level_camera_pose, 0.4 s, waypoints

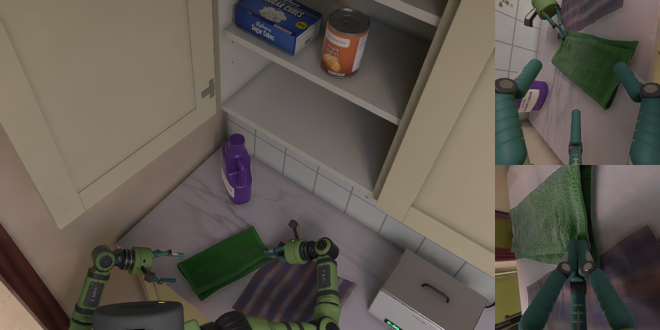R 106 1513 799, -79 57 24, 49 35 80, 2. L -193 1394 696, 87 46 16, -7 45 -89, 92. Camera 1534, 2 79 62, 100 -2 0
R526878450421557524549535580002 L452848424587546516493545411092

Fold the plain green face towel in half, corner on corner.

R523872452424557530556535575025
